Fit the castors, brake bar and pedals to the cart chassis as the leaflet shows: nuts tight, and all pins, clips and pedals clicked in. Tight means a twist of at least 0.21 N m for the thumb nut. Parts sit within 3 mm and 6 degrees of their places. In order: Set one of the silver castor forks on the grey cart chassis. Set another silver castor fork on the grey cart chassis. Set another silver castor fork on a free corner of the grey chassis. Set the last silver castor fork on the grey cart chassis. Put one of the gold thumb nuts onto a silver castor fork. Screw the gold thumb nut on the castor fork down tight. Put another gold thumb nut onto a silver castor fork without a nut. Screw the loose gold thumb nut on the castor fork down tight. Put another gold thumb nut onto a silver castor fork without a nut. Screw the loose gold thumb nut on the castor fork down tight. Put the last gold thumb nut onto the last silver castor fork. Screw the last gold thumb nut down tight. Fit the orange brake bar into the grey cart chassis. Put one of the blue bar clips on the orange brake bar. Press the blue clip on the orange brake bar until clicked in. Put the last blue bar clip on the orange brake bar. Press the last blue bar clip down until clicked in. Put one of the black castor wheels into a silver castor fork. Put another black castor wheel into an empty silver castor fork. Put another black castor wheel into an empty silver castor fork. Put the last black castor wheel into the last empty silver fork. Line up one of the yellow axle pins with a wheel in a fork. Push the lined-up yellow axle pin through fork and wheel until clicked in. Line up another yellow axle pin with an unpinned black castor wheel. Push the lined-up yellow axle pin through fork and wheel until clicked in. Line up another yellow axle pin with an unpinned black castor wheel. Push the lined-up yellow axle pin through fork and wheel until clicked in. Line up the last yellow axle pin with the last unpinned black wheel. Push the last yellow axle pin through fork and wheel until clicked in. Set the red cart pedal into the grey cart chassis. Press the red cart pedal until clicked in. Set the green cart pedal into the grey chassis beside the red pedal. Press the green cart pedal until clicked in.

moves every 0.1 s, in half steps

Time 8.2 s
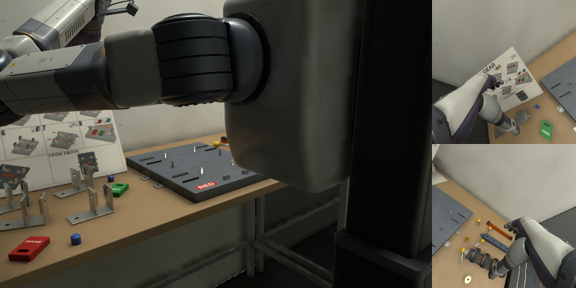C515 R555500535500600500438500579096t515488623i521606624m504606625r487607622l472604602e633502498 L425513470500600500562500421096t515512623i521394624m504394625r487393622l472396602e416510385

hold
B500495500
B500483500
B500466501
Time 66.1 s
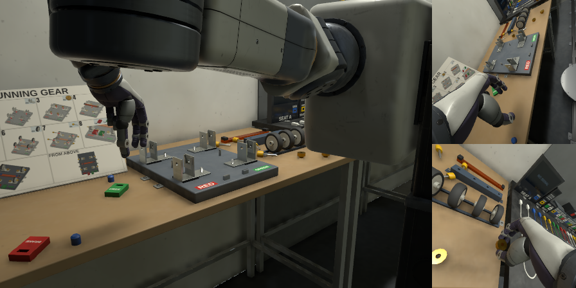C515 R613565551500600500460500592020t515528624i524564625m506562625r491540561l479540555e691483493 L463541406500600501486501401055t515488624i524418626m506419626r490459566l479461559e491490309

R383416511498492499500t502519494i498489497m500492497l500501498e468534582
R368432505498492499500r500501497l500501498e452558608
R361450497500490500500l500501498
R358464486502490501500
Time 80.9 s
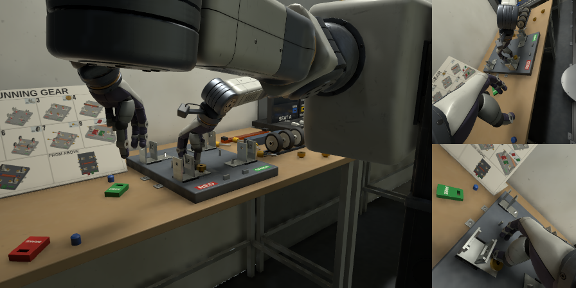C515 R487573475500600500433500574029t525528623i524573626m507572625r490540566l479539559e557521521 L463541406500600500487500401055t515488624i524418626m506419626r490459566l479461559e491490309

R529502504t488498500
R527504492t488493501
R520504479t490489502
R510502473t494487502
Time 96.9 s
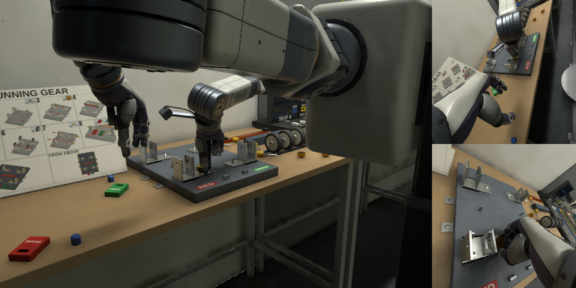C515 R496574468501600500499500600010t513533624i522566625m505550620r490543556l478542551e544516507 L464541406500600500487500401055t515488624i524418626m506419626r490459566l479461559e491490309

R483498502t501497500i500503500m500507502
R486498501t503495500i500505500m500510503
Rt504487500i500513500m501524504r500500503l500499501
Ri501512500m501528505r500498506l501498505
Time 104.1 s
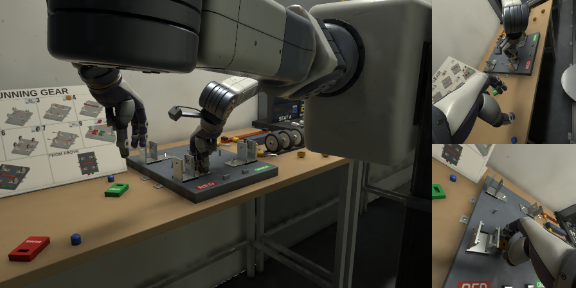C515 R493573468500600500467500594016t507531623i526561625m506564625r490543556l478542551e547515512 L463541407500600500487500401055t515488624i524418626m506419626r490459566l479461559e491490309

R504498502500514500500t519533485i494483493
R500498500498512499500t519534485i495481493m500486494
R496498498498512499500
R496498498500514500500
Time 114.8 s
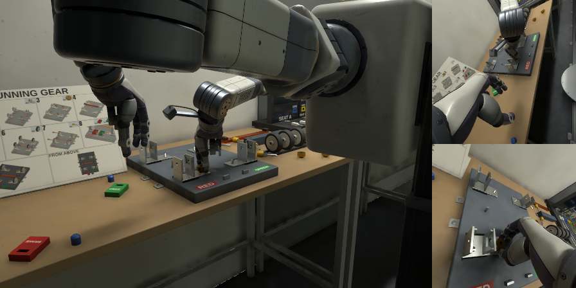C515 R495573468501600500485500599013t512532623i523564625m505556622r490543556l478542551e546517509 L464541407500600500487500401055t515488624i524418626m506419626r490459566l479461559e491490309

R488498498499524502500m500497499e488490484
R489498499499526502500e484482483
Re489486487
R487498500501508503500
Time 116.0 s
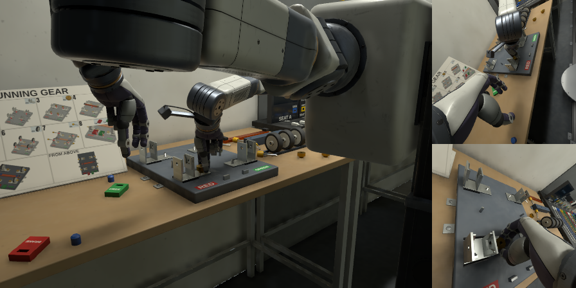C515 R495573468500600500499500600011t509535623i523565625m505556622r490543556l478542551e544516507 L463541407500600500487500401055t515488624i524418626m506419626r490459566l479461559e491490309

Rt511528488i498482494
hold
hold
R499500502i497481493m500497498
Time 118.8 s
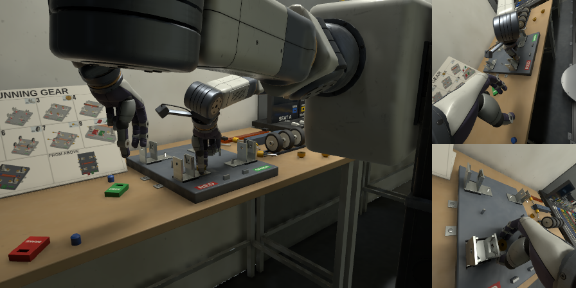C515 R494573468500600499500501600040t515520624i524575626m506574625r490540566l479539559e544516507 L463541407500600500487500401055t515488624i524418626m506419626r490459566l479461559e491490309

R507488499500492500500
R510478498500482500500
R507474499500472500500
R500478500500462500500e512466524
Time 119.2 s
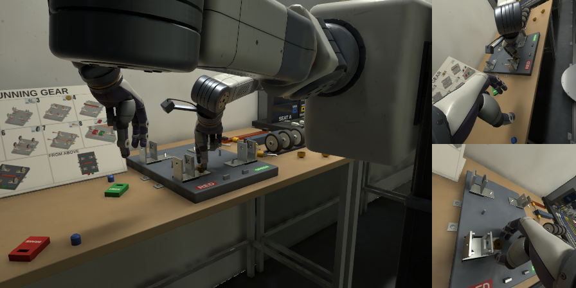C515 R495569468500600499486501599040t515520624i524575626m506574625r490540566l479539559e545513509 L463541407500600500487500401055t515488624i524418626m506419626r490459566l479461559e491490309

R497488501500452500500e514464525
R496496500500446500500e518458530
R497500501500442500500
R497498501500440500500e527468535
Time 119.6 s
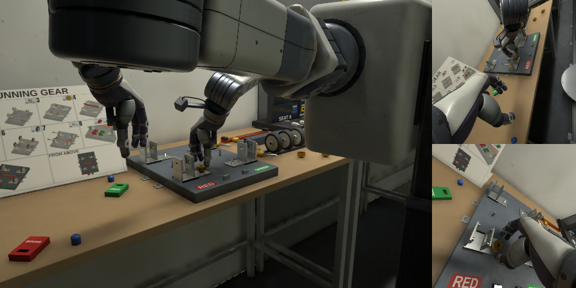C515 R494568468500600500451501587040t515520624i524575626m506574625r490540566l479539559e549506515 L463541407500600500487500401055t515488624i524418626m506419626r490459566l479461559e491490309

R498500499500440500500
R497504501500444500500
R497512501499450502500e527488530
R497520501499460502500
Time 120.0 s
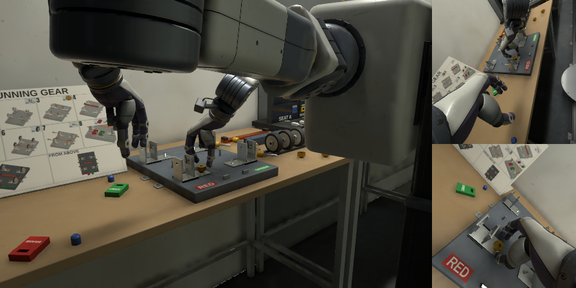C515 R494570468500600500423500564040t515520624i524575626m506574625r490540566l479539559e554503521 L463541407500600500487500401055t515488624i524418626m506419626r490459566l479461559e491490309

R500522500500472500500
R500520500500482500500
R500514500500490500500
hold
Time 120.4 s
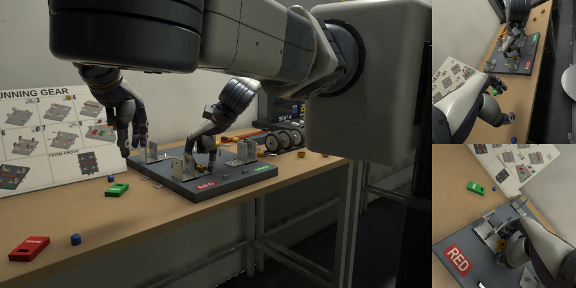C515 R494573468500600500416500554040t515520624i524575626m506574625r490540566l479539559e557503524 L463541407500600500487500401055t515488624i524418626m506419626r490459566l479461559e491490309

R500502500
R500502500
hold
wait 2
Rt500505500i500494500m500495500
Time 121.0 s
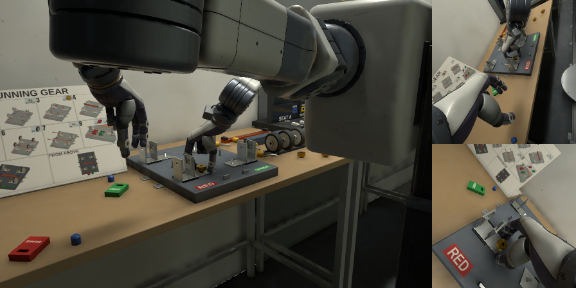C515 R494573468500600500416500555040t515520624i524575626m506574625r490540566l479539559e557504524 L463541407500600500487500401055t515488624i524418626m506419626r490459566l479461559e491490309

R499500497
Ri500494500m500495500
Rt500504500i499494500m500495500
Rt500504500i500494500m500495500
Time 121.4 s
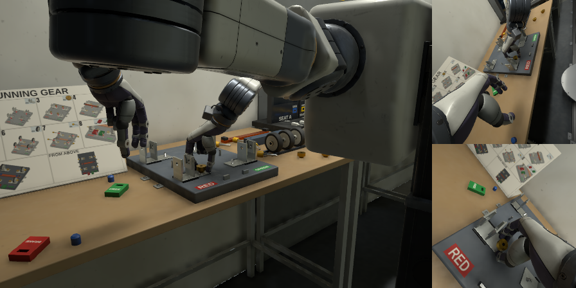C515 R494573468500600500416500555026t515525624i524567626m506567626r490540566l479539559e557504524 L463541407500600500487500401055t515488624i524418626m506419626r490459566l479461559e491490309

Rt500504500i500493500m500495500
Rt500504500i500496500m500495500
Rt500501499i499497499m500499499
Rt501513496i498492497m500494497r500500498l500500499
Rt502525491i498486495m500488494r500500497l500500497
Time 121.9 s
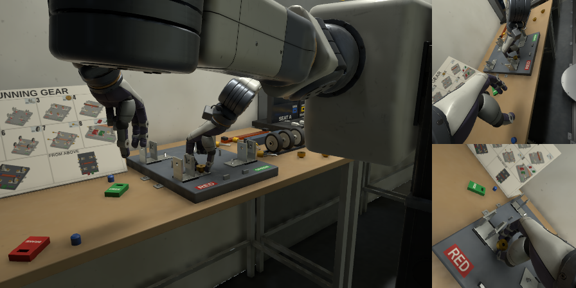C515 R493573468500600500416500555020t515528624i524564626m506564625r490540565l479539559e557504524 L463541407500600500487500401055t515488624i524418626m506419626r490459566l479461559e491490309

R500500500500512500500t503533487i497482493m500484493l501500497
R500500500500524500500r500500497
R500500500500532500500r500500497l501501498
R500500500500532500500t505532487l501501498
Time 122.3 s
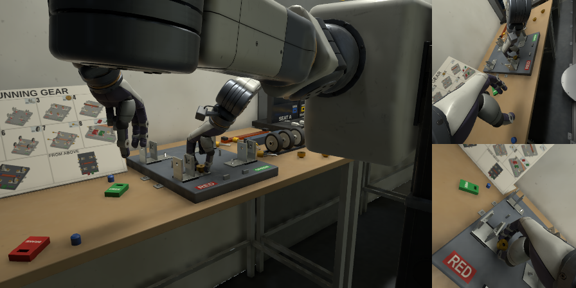C515 R493573468500600500426500567019t514529624i524563625m507564625r490540562l479540556e554505521 L463541406500600500487500401055t515488624i524418626m506419626r490459566l479461559e491490309

R502500501500532500500r500500497l500500498
R502500501500532500500r500500497l500500498e482508479
R502500501500532500500
R500500500500532500500m498484493r500501498l500501498
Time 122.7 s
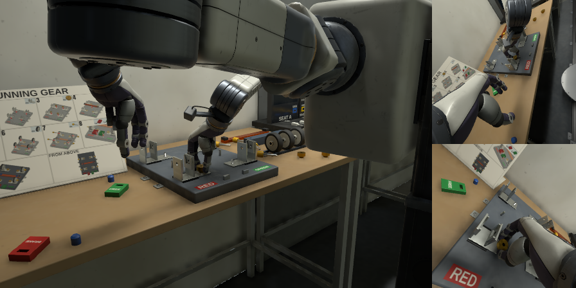C515 R493573468500600499442500581019t513529624i524563625m507564625r491540559l479540553e551507518 L463541406500600500487500401055t515488624i524418626m506419626r490459566l479461559e491489309

R502500501500534500500
R502498501500534500500
R502498501501534498500t508531487r499501498l500501499e486526479
R502500501501534498500e490536481
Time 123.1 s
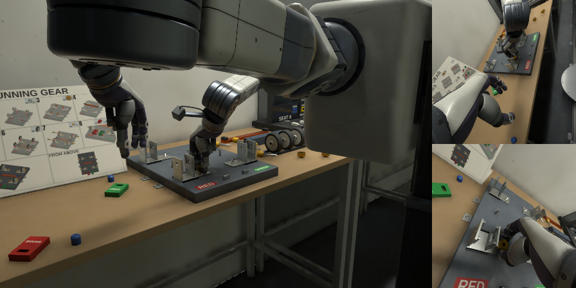C515 R493573468500600500461500592018t512530624i524563625m505564625r490541557l478541552e548511514 L463541407500600500487500401055t515488624i524418626m506419626r490459566l479461559e491490309

R504500502500534500500
R504500502500532500500r500502499
R502498501500532500500
R502500501500532500500
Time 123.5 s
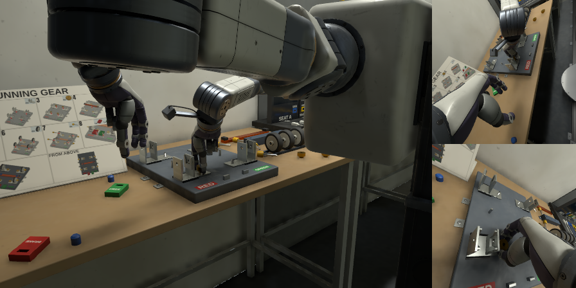C515 R493573468500600499482500598018t512530624i524562625m505564625r490543556l478541551e546516510 L463541407500600500487500401055t515488624i524418626m506419626r490459566l479461559e491490309

R504500502500526500500t510531487i497483494
R504498502500518500500
R504498502500514500500e493494492
R504500502501512498500t512532487
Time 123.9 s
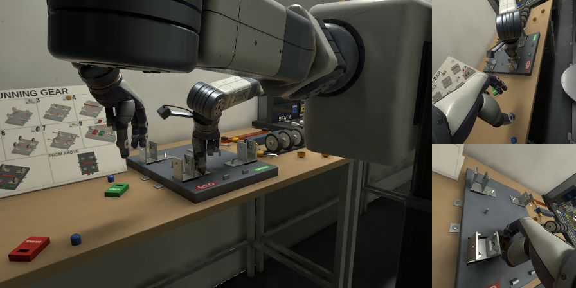C515 R493573468500600500493500600018t511530624i524562625m505564625r490543556l478541551e545518508 L463541407500600500487500401055t515488624i524418626m506419626r490459566l479461559e491490309

R504500502501512498500e494488494
R504498502500512500500
hold
Rt513532486
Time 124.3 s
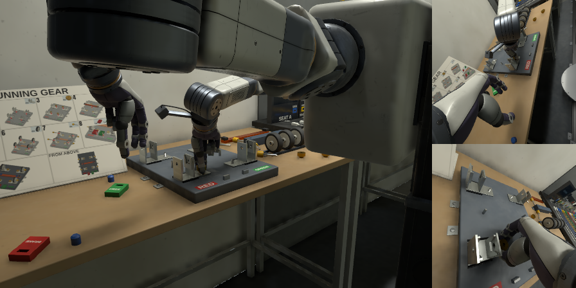C515 R493573468500600500499500600018t511530624i524562625m505564625r490543556l478541551e544516507 L463541407500600500487500401055t515488624i524418626m506419626r490459566l479461559e491490309

hold
hold
R502500501500500500500
Rt514532486
hold
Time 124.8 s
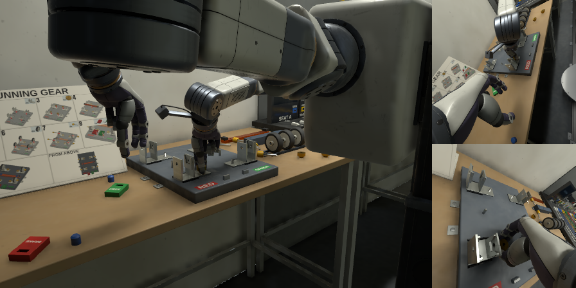C515 R493573468500600500498500600018t512530624i524562625m505564625r490543556l478541551e544516507 L463541407500600500487500401055t515488624i524418626m506419626r490459566l479461559e491490309

hold
R500500500500500500500
hold
Rt515532486i497482493
hold
Rt511524491i497488495m500488495
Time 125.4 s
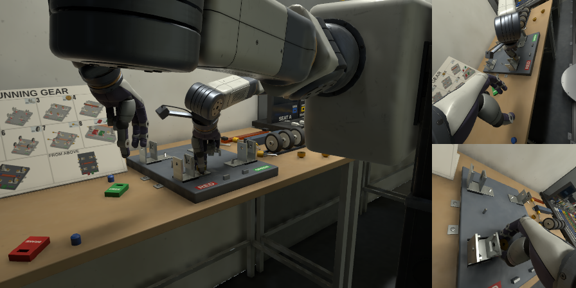C515 R493573468500600500497500600018t513530624i526561625m505564625r490543556l478541551e544516507 L463541407500600500487500401055t515488624i524418626m506419626r490459566l479461559e491490309

R502498501500504500500t502507498i498497499m500496499
Rt499499500i499502500m500501500
Rt499497500i499504500m500503500
R502498501500504500500t500495500i499506500m500505500
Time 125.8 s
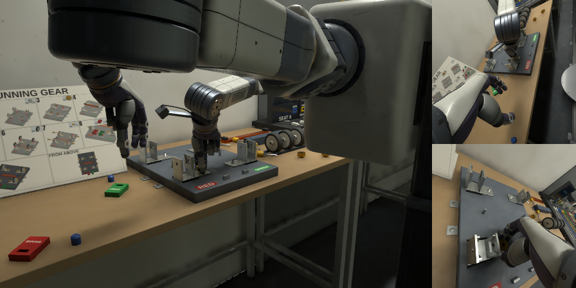C515 R493573468500600500499500600024t512527624i525565625m506566625r490543556l478541551e544516507 L463541407500600500487500401055t515488624i524418626m506419626r490459566l479461559e491490309

Rt502493500i499509500m500508500r500499502l500499504
R500500500t503495500i499506500m500504500r500498506l500499503
Rt502498500i500503500r500498504l501498506
Rm501499500r500497504l501499504
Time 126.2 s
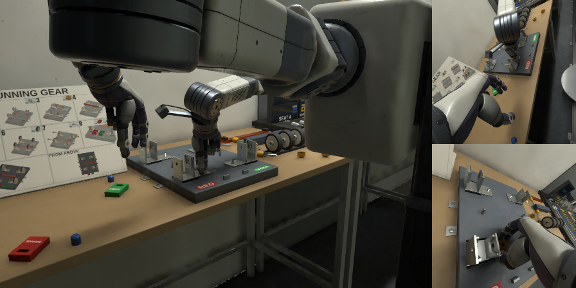C515 R493573468500600500500500600035t514521624i524572625m506572625r490541561l479540556e544516507 L463541407500600500487500401055t515488624i524418626m506419626r490459566l479461559e491490309

Rt501501500r500498503l501499504
Rr500499503l500500502
Rl500500502
R500500500500496500500r500500502
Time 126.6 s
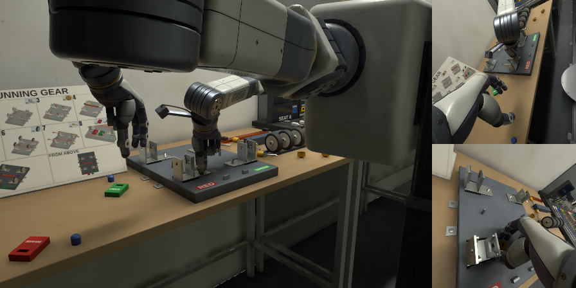C515 R493573468500600500500500600034t515522624i524572625m507571625r490539564l478539559e544516507 L463541407500600500487500401055t515488624i524418626m506419626r490459566l479461559e491490309

R500500500500486500500r500500502
R499500502500470500500r500501501e508482518
R499500502500452500500r500501501
R500500500500436500500
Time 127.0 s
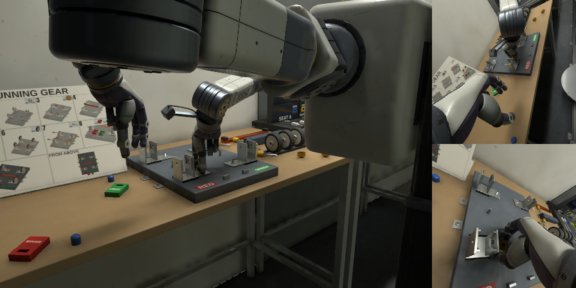C515 R493573468500600500477500597034t515522624i524572625m507571625r490540566l479539560e545514510 L463541407500600500487500401055t515488624i524418626m506419626r490459566l479461559e491490309

R500500500500424500500
R502500501500418500500
R502500501500420500500e546490554
R503500499500430500500
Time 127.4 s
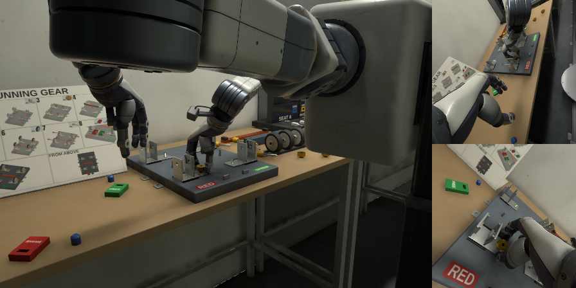C515 R494573468500600500431500572034t515522624i524572625m507571625r490540566l479539560e552509519 L463541407500600500487500401055t515488624i524418626m506419626r490459566l479461559e491490309

R501500498500448500500
R500498500500466500500
R500500500500482500500
R500500500500490500500
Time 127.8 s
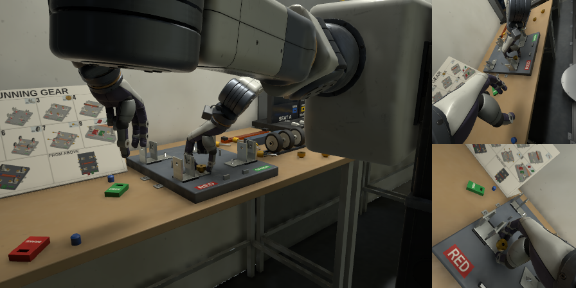C515 R494573468500600500417500555034t515522624i524572625m507571625r490540566l479539560e557508524 L463541407500600500487500401055t515488624i524418626m506419626r490459566l479461559e491490309

hold
hold
hold
Rt500504501i500495500m500495500
hold
